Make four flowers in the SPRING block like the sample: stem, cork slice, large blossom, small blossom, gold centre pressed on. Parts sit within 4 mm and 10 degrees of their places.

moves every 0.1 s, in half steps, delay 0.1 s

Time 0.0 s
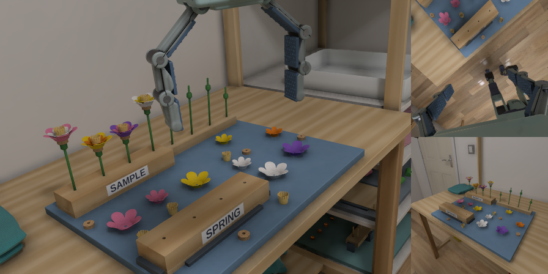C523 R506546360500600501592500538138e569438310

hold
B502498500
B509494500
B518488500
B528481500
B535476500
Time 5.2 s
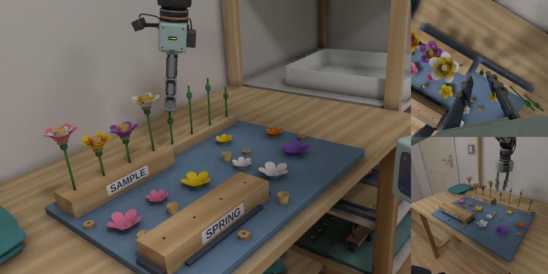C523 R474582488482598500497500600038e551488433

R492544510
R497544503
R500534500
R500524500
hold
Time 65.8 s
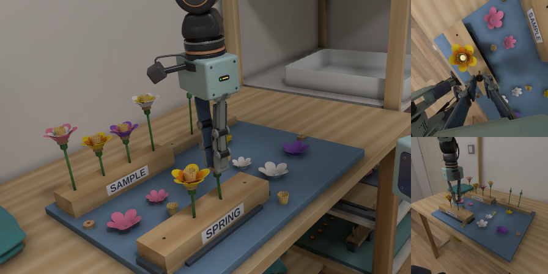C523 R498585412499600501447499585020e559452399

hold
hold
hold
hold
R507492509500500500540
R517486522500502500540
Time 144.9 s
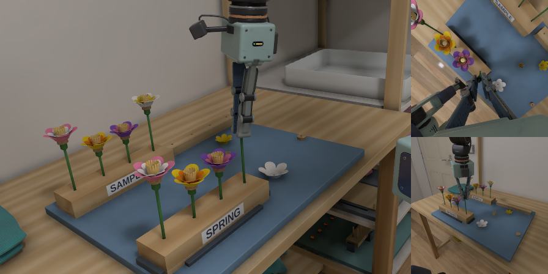C523 R511576426487599497472499596013e575444399

R500510500
R500506500
hold
hold
R500500500500500500511
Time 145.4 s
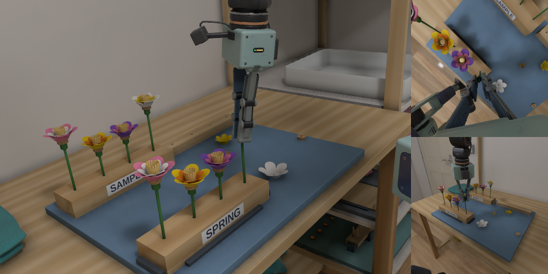C523 R511579426487599497472499596013e575445400

hold
hold
hold
hold
hold
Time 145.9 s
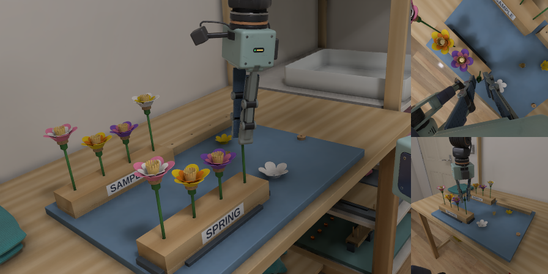C523 R511579426487599497472499596024e575445400

R502480501500500500512
R507462503
R523458512499500497500
R538468524
R555488540501500498500
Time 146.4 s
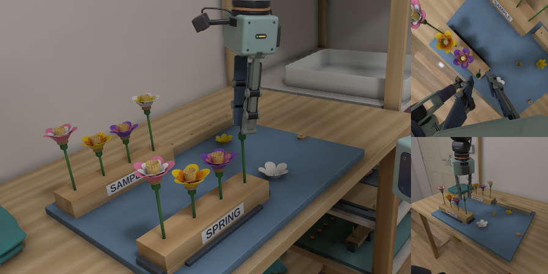C523 R513572427488599497472499596036e578443396

R567508553502500496500
R568524565500500496500
R565536572500500494500
R556542575
R549544576502500494500
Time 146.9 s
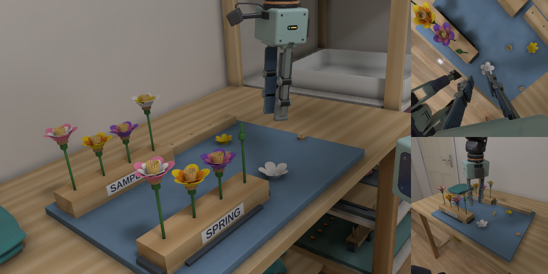C523 R530575442491600497471500596036e583444401

R545548579
R538548581502500496500
R533550583504500495500
R528550583504500495500
R526552584e485550557
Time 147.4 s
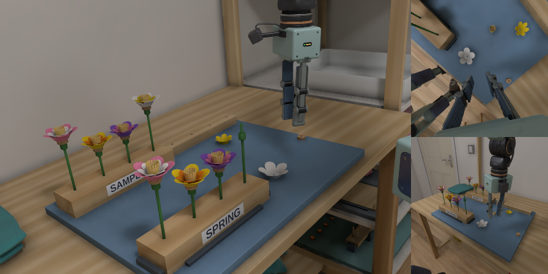C523 R542588463495600498471501596036e583453418

R524554583502500496500e485554557
R522554578504498495500e490556554
R520550571504500495500
R518540555
R513528536503500499500
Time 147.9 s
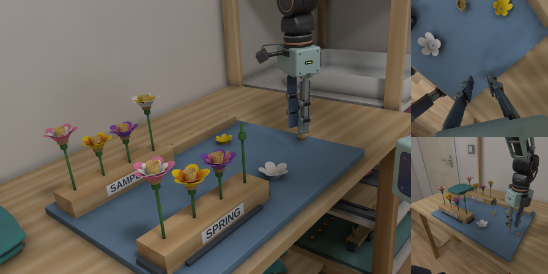C523 R549603485499600499471501596036e581468434

R508514518
hold
hold
hold
R505508504
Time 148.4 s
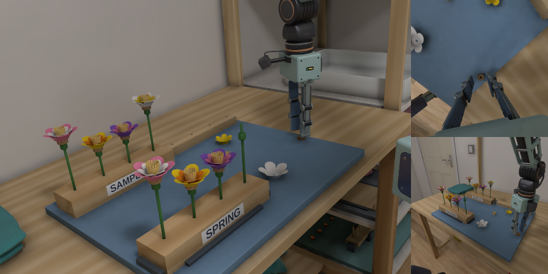C523 R551607490499600500471500596036e581472437

R508518508501500498500
R507522505
R500518500
hold
hold
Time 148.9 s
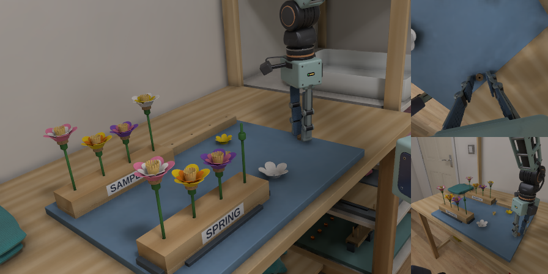C523 R552611491500600500471500596036e580475439

R500500500
hold
R500500500500500500482
hold
hold
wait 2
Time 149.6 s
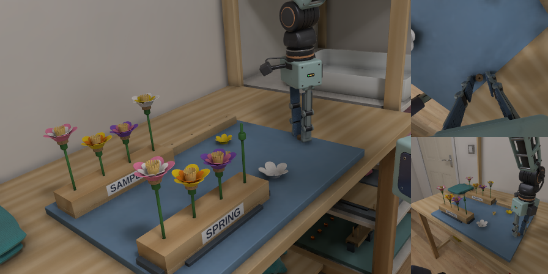C523 R552611491500600500471500596030e580475439

hold
R498498499
R495480491
R487460479500500500497
R473446461
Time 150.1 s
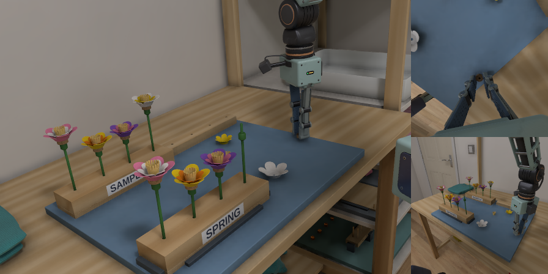C523 R551608490500600500471500596020e580474438

R460438445
R452434433
R452436428
R450438427
R448440427
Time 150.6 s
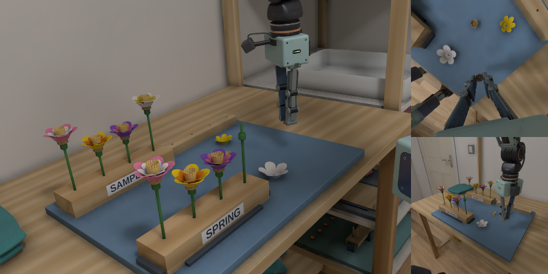C523 R539591473500600501471499596020e577460424

R448442427
R447444424
R445444423
R446448421
R446452421
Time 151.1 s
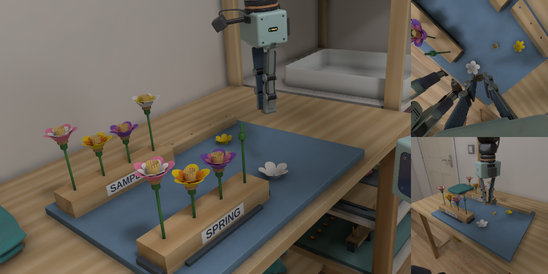C523 R525575453500600501471499596020e575449408

R444458421
R444464421
R446472426
R456482439
R469492459500500500500
